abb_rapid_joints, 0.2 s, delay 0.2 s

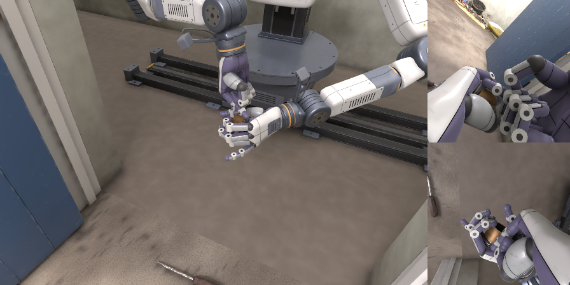R joints 66 16 -74 91 -113 79 16, 562 74 339, 44 70 -56, -38 -42 -82, 0, tips 21 44 80, 18 45 123, 6 43 74, -10 40 67, -22 38 60. L joints 35 40 -66 93 -124 -6 -102, 566 18 308, 8 -99 -13, -100 -8 0, 18, tips 14 -24 125, 22 -52 98, 3 -61 115, -12 -51 95, -37 -120 88. Torso joints 122. Base. Camera 1093 230 746, -68 -30 -67, -41 91 1
T_ROB_R: MoveAbsJ [66.4,16.2,-74.0,90.8,-113.2,79.3,16.2], vmax, fine, tool0;
T_ROB_R: g_MoveTo 0.0;
T_ROB_R: Set_thumb [20.7,43.8,80.3];
T_ROB_R: Set_index [17.8,44.7,123.4];
T_ROB_R: Set_middle [6.4,43.0,73.7];
T_ROB_R: Set_ring [-10.3,39.9,66.6];
T_ROB_R: Set_little [-22.2,38.5,59.9];
T_ROB_L: MoveAbsJ [34.7,39.6,-66.2,93.0,-123.9,-6.4,-102.0], vmax, fine, tool0;
T_ROB_L: g_MoveTo 17.8;
T_ROB_L: Set_thumb [14.4,-23.7,125.0];
T_ROB_L: Set_index [21.9,-51.7,98.4];
T_ROB_L: Set_middle [3.2,-61.3,115.2];
T_ROB_L: Set_ring [-11.6,-50.9,95.1];
T_ROB_L: Set_little [-36.7,-120.4,87.8];
Set_torso [122.0];
Set_base [0.0,0.0,0.0];

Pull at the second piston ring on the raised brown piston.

T_ROB_R: MoveAbsJ [66.4,14.1,-74.2,88.3,-114.1,77.5,15.6], vmax, fine, tool0;
T_ROB_R: Set_thumb [21.1,44.1,80.9];
T_ROB_R: Set_index [19.5,36.1,119.7];
T_ROB_R: Set_middle [6.3,43.7,74.2];
T_ROB_R: Set_ring [-10.2,39.9,66.5];
T_ROB_R: Set_little [-22.1,38.4,59.8];
T_ROB_L: MoveAbsJ [34.7,39.1,-66.4,93.7,-124.1,-6.6,-102.1], vmax, fine, tool0;
T_ROB_L: g_MoveTo 0.2;
T_ROB_L: Set_thumb [20.3,-30.9,123.5];
T_ROB_L: Set_index [21.7,-51.5,98.2];
T_ROB_L: Set_middle [3.3,-60.4,115.0];
T_ROB_L: Set_ring [-11.3,-47.7,90.8];
